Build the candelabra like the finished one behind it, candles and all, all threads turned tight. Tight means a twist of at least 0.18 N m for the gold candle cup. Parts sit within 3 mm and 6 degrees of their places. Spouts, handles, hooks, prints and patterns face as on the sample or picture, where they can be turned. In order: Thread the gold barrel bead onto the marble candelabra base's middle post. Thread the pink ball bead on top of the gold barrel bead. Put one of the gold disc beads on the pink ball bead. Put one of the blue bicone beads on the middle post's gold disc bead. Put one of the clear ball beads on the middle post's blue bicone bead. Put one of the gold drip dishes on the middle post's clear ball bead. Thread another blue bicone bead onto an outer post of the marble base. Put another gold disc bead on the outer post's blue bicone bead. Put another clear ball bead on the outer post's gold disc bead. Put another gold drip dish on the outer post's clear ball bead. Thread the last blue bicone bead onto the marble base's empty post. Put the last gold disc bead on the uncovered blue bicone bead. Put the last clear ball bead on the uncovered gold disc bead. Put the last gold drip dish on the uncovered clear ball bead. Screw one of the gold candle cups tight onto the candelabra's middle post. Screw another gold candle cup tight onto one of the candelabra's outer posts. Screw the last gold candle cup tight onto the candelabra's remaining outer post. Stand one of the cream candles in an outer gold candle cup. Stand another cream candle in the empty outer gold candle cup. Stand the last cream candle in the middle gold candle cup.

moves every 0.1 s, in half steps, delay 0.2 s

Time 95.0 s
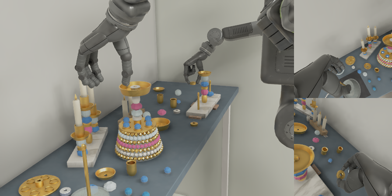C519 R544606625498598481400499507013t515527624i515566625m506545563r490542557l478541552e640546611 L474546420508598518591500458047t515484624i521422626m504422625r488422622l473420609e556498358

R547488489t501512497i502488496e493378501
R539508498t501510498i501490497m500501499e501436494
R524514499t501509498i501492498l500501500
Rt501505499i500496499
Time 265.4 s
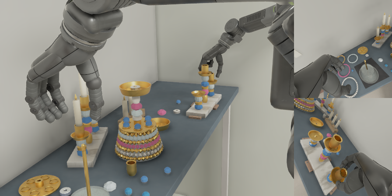C519 R562600618500600500401500487036t515521625i524572625m506572625r490540566l478540560e634526568 L464546376508598518591500458047t515484624i521422626m504422625r488422622l473420609e546498313

R499500498500404497500
R498498497500442497500
R498498497500478497500
hold
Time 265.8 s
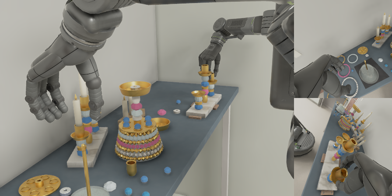C519 R562601618499600500432499427036t515521625i524572625m506572625r490540566l478540560e612542571 L464546376508598518591500458047t515484624i521422626m504422625r488422622l473420609e546498313

hold
hold
hold
hold
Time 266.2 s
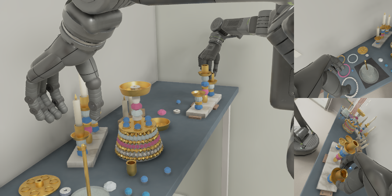C519 R562601618500600500435500424036t515521625i524572625m506572625r490540566l478540560e607542572 L464546376508598518591500458047t515484624i521422626m504422625r488422622l473420609e546498313

hold
hold
R497500500500502500500t500504500i500497500m500496500
R497500500500504500500t500506500i500496500m500495500
R497498500500506500500i500496500m500495500
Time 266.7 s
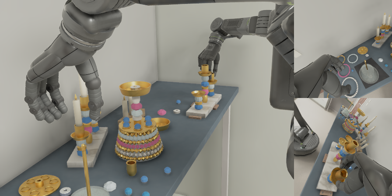C519 R562601618500600500435500424036t515521625i524572625m506572625r490540566l478540560e607542572 L464546376508598518591500458047t515484624i521422626m504422625r488422622l473420609e546498313

R497498500500510500500t500505500i500496500m500495500e517490502
R497498500500528500500t500504500i500496500m500496500e544488499
R500498500500550500500t500504499i500499500m500498499
R500498500500578500500t501512497i499497499m500495498r500501498l501500498
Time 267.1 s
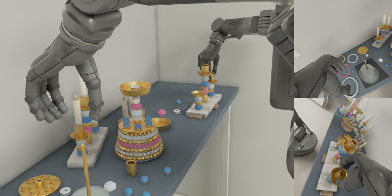C519 R562601618500600500430500429025t515526625i524567625m506566626r490540566l478540560e609542572 L464546376508598518591500458047t515484624i521422626m504422625r488422622l473420609e546498313

R499498498500596500500t502519494i499493498m500491496r500500497
R499498498501604502500t502520493i499491497m499490496r500500497l501500497
R498498497501602502500t502521493i499489497m499488495r500500497
R498498497501584502500t502520494r500500497l500500498
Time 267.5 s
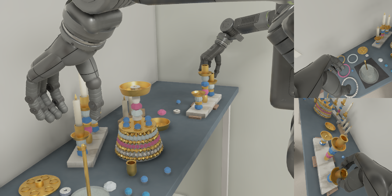C519 R562601618501600500402501478022t515529624i524566625m507566625r490540564l479540558e628534570 L464546376508598518591500458047t515484624i521422626m504422625r488422622l473420609e546498313

R497498500501566502500r500500497l500500498
R497498500500554500500t503520494r500500497l500500498
R497498500500550500500
R497498500500548500500m500489496r500501497l500501498
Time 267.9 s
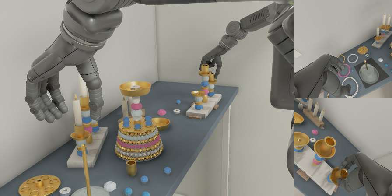C519 R562601618500600500406500534021t514529624i524565625m506565625r490540560l479540555e637519567 L464546376508598518591500458047t515484624i521422626m504422625r488422622l473420609e546498313

R497498500500548500500e499482498
R497498500500548500500
R497498500500546500500i498490497r499501499l500501498e504508499
R497498500500548500500
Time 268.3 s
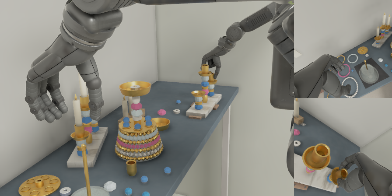C519 R562601618501600500422501563021t514529624i524565625m506565625r491541557l479541553e637514566 L464546376508598518591500458047t515484624i521422626m504422625r488422622l473420609e546498313

R497498500500564500500
R496498501500582500500r500502499
R496498501501596502500
R496498501501606502500
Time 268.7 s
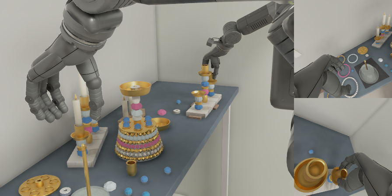C519 R562601618500600499453501588021t514529624i524565625m506565625r490542556l478541551e637516566 L464546376508598518591500458047t515484624i521422626m504422625r488422622l473420609e546498313

R497498502500608500500
R497498502499608498500e427602511
R497498502499610498500
R497498500499610498500
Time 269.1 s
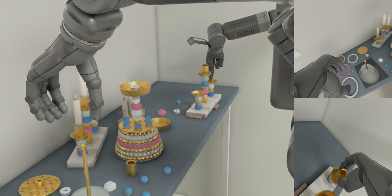C519 R562601618499600500525500597021t514529624i524565625m506565625r490543556l478542551e631532569 L464546376508598518591500458047t515484624i521422626m504422625r488422622l473420609e546498313

R497498500499582498500t504521493
R499498498498542497500
hold
hold
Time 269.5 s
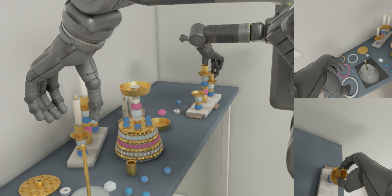C519 R561601618499600500578500562021t515529624i524565625m506565625r490543556l478542551e614548569 L464546376508598518591500458047t515484624i521422626m504422625r488422622l473420609e546498313

Rt502518495i498492498m500491497
Rt502515496i498493498m500493497
hold
R500496500t501515496
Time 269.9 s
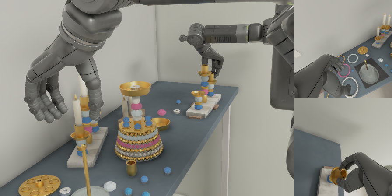C519 R561601618500600500579500561022t516529624i524565625m506565625r490543556l478542551e612549569 L464546376508598518591500458047t515484624i521422626m504422625r488422622l473420609e546498313

hold
hold
R499496498502498499500t500511497i499495498m500495498
R500496497502492499500t500503500i500499500m500499500
R499496498500472500500t500499500i500501500m500501500
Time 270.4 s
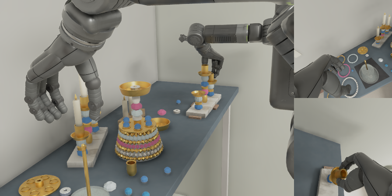C519 R561601618500600499579500561022t516528625i523566625m506565625r490543556l478542551e612549569 L464546376508598518591500458047t515484624i521422626m504422625r488422622l473420609e546498313

R500496500500448500500t500499500i500501500m500501500
R500498500500422500500t500498500i500502500m500502500
R500498500500404500500t500498500i500502500m500502500
R500498500500394500500t499494500i500505500m500505500r500499502l500499501
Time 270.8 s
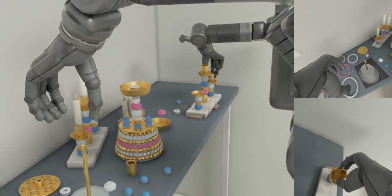C519 R561601618500600500566500575025t516527625i524567625m506566626r490543556l478542551e618546570 L464546376508598518591500458047t515484624i521422626m504422625r488422622l473420609e546498313

R500498500498392501500t499495500i500503500r500498504l500499504
R500500500498392501500t499497500r500497505l501498504
R499500498498394501500r500499506l501499505
R500500500498414501500l500500502
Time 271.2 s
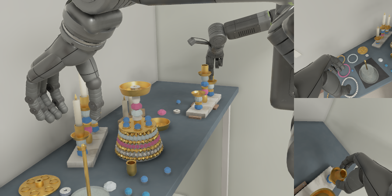C519 R562601618501600500500500600035t516522625i524572625m506571626r490542558l478541552e633529568 L464546376508598518591500458047t515484624i521422626m504422625r488422622l473420609e546498313

R500498503500438503500r500501503l500500502
R498498501501448502500r500500502l500500502
R498500501500450500500r500500502
R500498503500452500500l500500502
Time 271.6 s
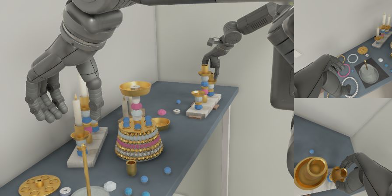C519 R562601618500600500442500581036t515521625i524572625m506572626r490541564l478540557e637515566 L464546376508598518591500458047t515484624i521422626m504422625r488422622l473420609e546498313

R500500503500454500500r500499501
R498500501500454500500l501500501
R497500500500454500500
R497498500500452500500
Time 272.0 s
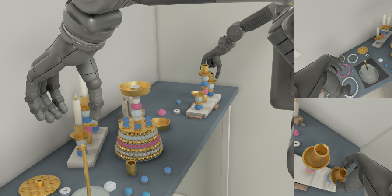C519 R562601618500600500418500557036t515521625i524572625m506572626r490541566l478539559e637514566 L464546376508598518591500458047t515484624i521422626m504422625r488422622l473420609e546498313

R497500500500440500500
R497498500500428500500
R496498498500418500500
R497498500500406500500
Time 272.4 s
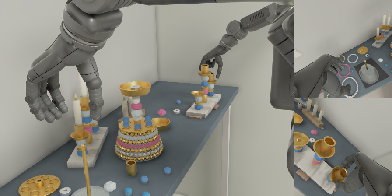C519 R562601618500600500403500524036t515521625i524572625m506572626r490540566l479539559e637521567 L464546376508598518591500458047t515484624i521422626m504422625r488422622l473420609e546498313

R498502501500396500500
R498502501502396499500e381574516
R497500500500406497500
R499496498500440497500
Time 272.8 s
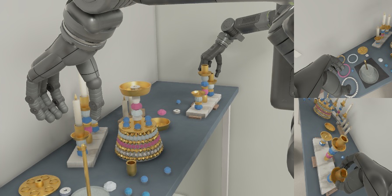C519 R562601618499600500408499460036t515521625i524572625m506572626r490540566l479539559e625537570 L464546376508598518591500458047t515484624i521422626m504422625r488422622l473420609e546498313

hold
R504498499500496497500
hold
hold
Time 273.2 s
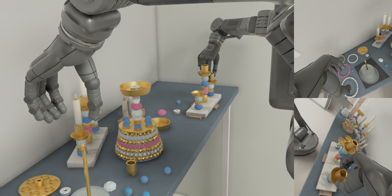C519 R562601618499600500435500424036t515521625i524572625m506572626r490540566l479539559e607542572 L463546376508598518591500458047t515484624i521422626m504422625r488422622l473420609e546498313

hold
hold
R497500500
R496500501
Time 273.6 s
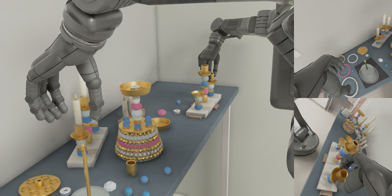C519 R562601618500600500435500424036t515521625i524572625m506572626r490540566l479539559e606542572 L464546376508598518591500458047t515484624i521422626m504422625r488422622l473420609e546498313

hold
hold
R500498500
hold
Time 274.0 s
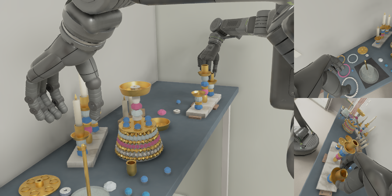C519 R562601618500600500435500424036t515521625i524572625m506572626r490540566l479539559e605542572 L464546376508598518591500458047t515484624i521422626m504422625r488422622l473420609e546498313

R500498500500502500500t500507499i500495500m500494499
R499498498500504500500
R499498498500504500500t500506500i500495500m500494500
R499498498500504500500t500504500i500495500m500501500
R499500498500518500500t500502500i500499500m500499500
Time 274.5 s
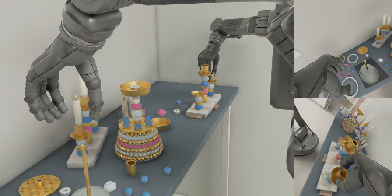C519 R562601618500600500434500425026t515526624i524567625m506567625r490540566l479539559e606542572 L464546376508598518591500458047t515484624i521422626m504422625r488422622l473420609e546498313

R499500498500540500500t501510497i499496498m500494497r500501498l500500498
R500500500500566500500t501514496i499494498m500492498r500500497e598470492
R499498498500588500500t502516495i499493498m500493497r500500497l501500497
R499498498500602500500t501517495i499492498m499492497r500500497
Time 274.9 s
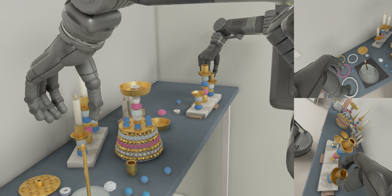C519 R562601618500600500420500440023t515528624i524566625m506566625r490540565l479540558e614542571 L464546376508598518591500458047t515484624i521422626m504422625r488422622l473420609e546498313

R497498500500606500500t502518494i498490497m499491496r500500497l501500498
R497498500501598502500r500500497l500500498
R497498500501576502500m500491497r500500497l500500498
R497498500501556502500l500500498
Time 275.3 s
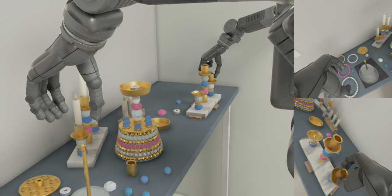C519 R562601618501600500400501506022t516529624i524566625m506566625r490540561l479540556e633527568 L464546376508598518591500458047t515484624i521422626m504422625r488422622l473420609e546498313

R498498501500550500500r500501497l500501498
R498498501500548500500t501512497i499494499m500494498l500501498
R498498501500548500500t500511497l500501498
R497498500500546500500r499501499
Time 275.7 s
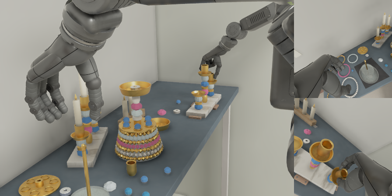C519 R562601618500600500411500546022t516529624i523566625m506566625r491540558l479540553e637517567 L464546376508598518591500458047t515484624i521422626m504422625r488422622l473420609e546498313

R497500500500546500500l500501499e502498499
R497500500500546500500
R498500501500552500500r500502499e506528501
R498500501500570500500
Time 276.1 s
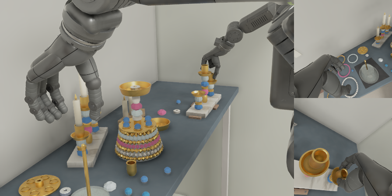C519 R561601618500600500431500572022t515529624i523566625m506567625r490541557l478541551e637514566 L464546376508598518591500458047t515484624i521422626m504422625r488422622l473420609e546498313

R497498502500590500500t501514496i499492498m500493498
R497498502500602500500t501513497i499493498
R497498502500608500500t502515495i499492497m500492497
R498498504500610500500t502517494i499491497
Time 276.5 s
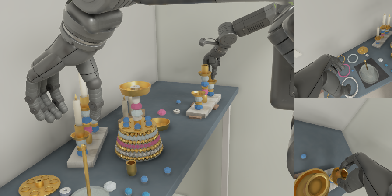C519 R561601618500600500477500597022t515529624i523565625m506566625r490543556l478542551e636521567 L464546376508598518591500458047t515484624i521422626m504422625r488422622l473420609e546498313

R500498503500610497500t502519494m500491497e419592510
R498498501500612497500
R498498501499606498500m500492497
R500498500499572498500
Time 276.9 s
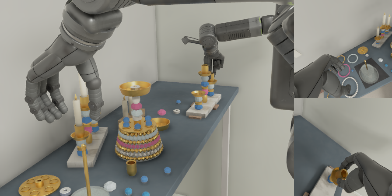C519 R561601618500600500552500585022t515529624i524565625m506566625r490543556l478542551e624540570 L464546376508598518591500458047t515484624i521422626m504422625r488422622l473420609e546498313

hold
R502498499500504500500t502516495i499493498m500492497
R502498499t502512497i499495499m500494498
Rt502510497i499496499m500495498
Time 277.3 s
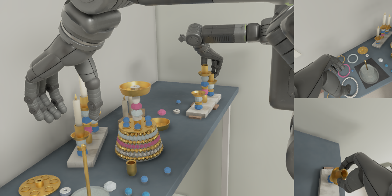C519 R561601618500600500582500557021t515529624i524565625m506566625r490543556l478542551e611549570 L464546376508598518591500458047t515484624i521422626m504422625r488422622l473420609e546498313

R497498500t500504499i499498499m500498499
R497498500500494500500t499500500i500500499m500501500
R497498500500474500500t499499500i500501500m500501500
R500498500500450500500t500498500i500501500m500501500
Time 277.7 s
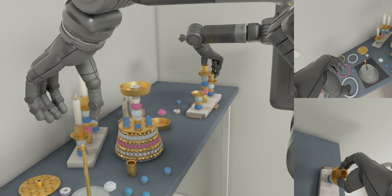C519 R561601618500600500582500557023t515528624i524566625m507567625r490543556l478542551e611549570 L464546376508598518591500458047t515484624i521422626m504422625r488422622l473420609e546498313

R502498499500424500500t500498500i500502500m500502500
R502498499500402500500t500496500i500503500m500504500
R502500499500392500500
R502500499500390500500
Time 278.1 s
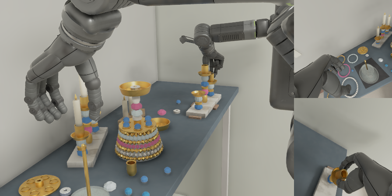C519 R561601618500600500552500586028t515526624i524568625m507569625r490543556l478542551e619544570 L464546376508598518591500458047t515484624i521422626m504422625r488422622l473420609e546498313

R500500497498390501500i500502500r500499502l500499501
R500498497498392501500t500499500r500498506l501498505
R500498500498410501500r500499504l500498504
R500498503500432500500r500497504l501498504
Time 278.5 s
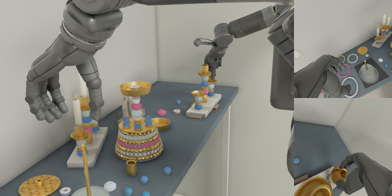C519 R562602618500600500476500597034t514523624i524571625m506572625r490542557l478541552e635525568 L464546376508598518591500458047t515484624i521422626m504422625r488422622l473420609e546498313

R498498501500446500500t501499500r500498504l501498503
R498498501500448500500
R500498503498450501500l500500502
R500498503500452500500r500500502
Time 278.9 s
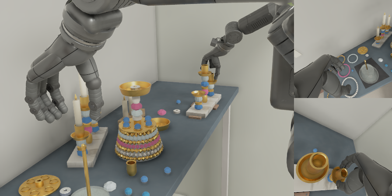C519 R562601617501600500433501574035t515522624i524571625m506572625r490539563l479538557e638516566 L464546376508598518591500458047t515484624i521422626m504422625r488422622l473420609e546499313

R498500501500452500500
R497500500501452502500r500501501l500501501
R497500500500450500500r500501501
R497500500500442500500
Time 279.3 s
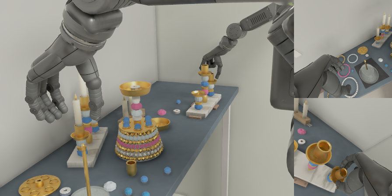C519 R562601618500600500412500547035t515522624i524571625m506572625r490539565l479538559e638516566 L464546376508598518591500458047t515484624i521422626m504422625r488422622l473420609e546498313

R496498498500430500500
R497498500500420500500
R498498501500408500500
R498500501500398500500
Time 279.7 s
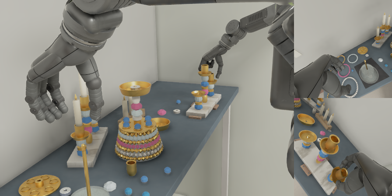C519 R562601618500600500400500505035t515522624i524571625m506572625r490540566l478539559e636523567 L464546376508598518591500458047t515484624i521422626m504422625r488422622l473420609e546498313

R498502501500394500500
R497502500500402497500
R498498497500436497500
R498496497500472497500
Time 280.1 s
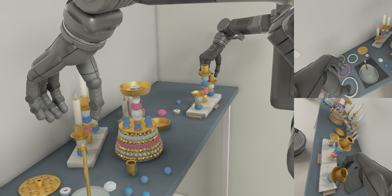C519 R562601618498600500421499439035t515522624i524571625m506572625r490540566l478539559e619540571 L464546376508598518591500458047t515484624i521422626m504422625r488422622l473420609e546499313

hold
hold
hold
hold
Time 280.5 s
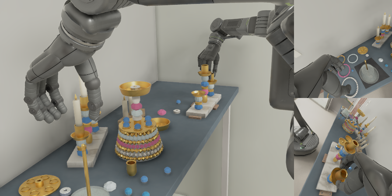C519 R562601618499600500435499424035t515522624i524571625m506572625r490540566l478539559e606542572 L464546376508598518591500458047t515484624i521422626m504422625r488422622l473420609e546498313

R498500501499502498500t500504500i500496500m500495500
R497500500500504500500
R497498500500506500500t500504500m500495500
R500498500502510499500t500503501i500496501m500495500
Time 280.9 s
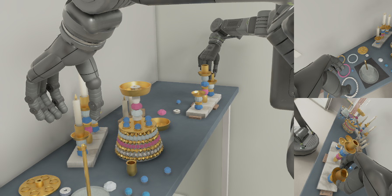C519 R562601618500600499434500424031t515523624i524569625m506569625r490540566l478539559e606542572 L464546376508598518591500458047t515484624i521422626m504422625r488422622l473420609e546498313

R500498500500528500500t500503501m500499500e549488498
R500500500500552500500t500504500i500496500
R500500500500580500500t500505499i499498499m500496499
R500498500500598500500t501512497i499494498m499491497r500500497l501500498
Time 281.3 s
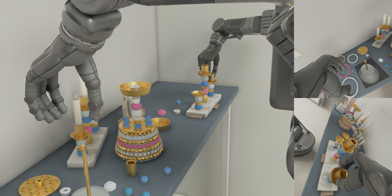C519 R562601618500600500424500435025t515527625i524566626m507567626r490540566l478539559e611542572 L464546376508598518591500458047t515484624i521422626m504422625r488422622l473420609e546499313

R499498498501606502500t502519494i498490497m499488496
R499498498501604502500t502519493i498489496m499488495r500500497l501500497
R499498498501586502500t502520493i498488496m500487495r500500497
R500498500501566502500r500500497l501500497
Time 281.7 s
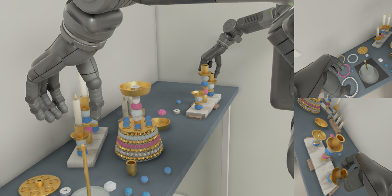C519 R562601618501600500400501497021t515529624i524565625m506566626r490540564l479539558e632530569 L464546376508598518591500458047t515484624i521422626m504422625r488422622l473420609e546499313

R498498501500554500500r500500497
R498498501500550500500i498489497r500500497l500500498
R498498501500548500500t501518495i498490498m499488496l500500498
R497498500500546500500t501515496i499491498m499490497r500501497
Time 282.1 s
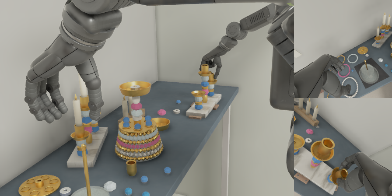C519 R562602618501600500410501543021t516529624i524565625m507566625r491540560l480539554e637518567 L464546376508598518591500458047t515484624i521422626m504422625r488422622l473420609e546499313

R499498498500546500500l500501498e502492499
R500498500500546500500t500515496i499492498
R498498501500546500500r499501499l500501499e503516500
R498500501500560500500t501516495i498492497l500501499
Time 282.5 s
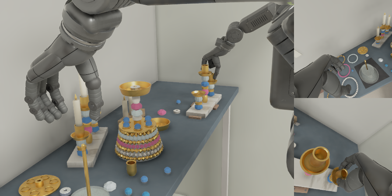C519 R562601618500600500428500570021t515529624i524565626m506566626r491541557l479540552e637514566 L464546376508598518591500458047t515484624i521422626m504422625r488422622l473420609e546498313

R498498501500580500500t500511497i498494498m500492497r499501499
R498498501500596500500r500502499l500501499
R497498502500606500500t500514496i499493498m500491496l500501500
R498498501502608499500t501518494i499491497m500489495e447594513
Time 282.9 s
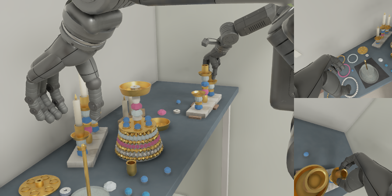C519 R562601618500600500469500595022t515528624i524565625m506565626r490542556l478541551e637519567 L464546376508598518591500458047t515484624i521422626m504422625r488422622l473420609e546499313

R498498501502610499500t501521493i499490497
R498498501500610500500t501519494i498492497m500490496
R498498501500612500500t502521494i498492498m500489496
R499498498499590498500t503522493i498491497
